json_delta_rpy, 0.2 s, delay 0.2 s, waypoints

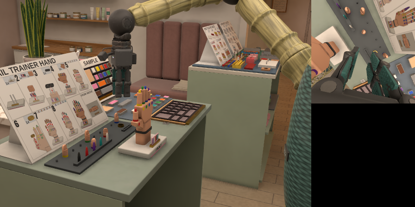R 732 -174 166, 1 2 -100, 54 -84 -2, 30. Camera 367 899 481, 21 -93 -30, -97 -23 2

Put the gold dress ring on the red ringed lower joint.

{"arm": {"position": {"x": 38.9, "y": -52.6, "z": -84.0}, "rotation": {"roll": -1.3, "pitch": 0.7, "yaw": -18.9}, "grip": 0.29}}
